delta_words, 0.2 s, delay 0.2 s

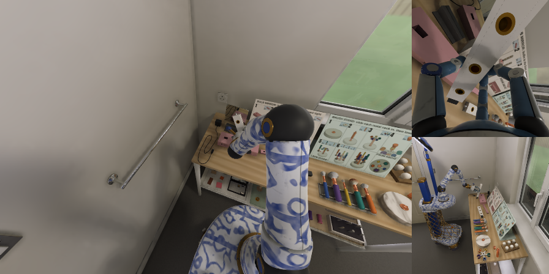R 232 615 549, 39 44 81, 85 -51 -13, 31, tips 0 -38 147, 9 13 141, -9 13 142. Base. Head 22 50. Camera 809, 0 77 64, 100 0 0

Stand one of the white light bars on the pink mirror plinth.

R left 50 up 7 away 53 tipaway 23 tipleft 13 close 15t500537485i502476494m498476494 B500500500
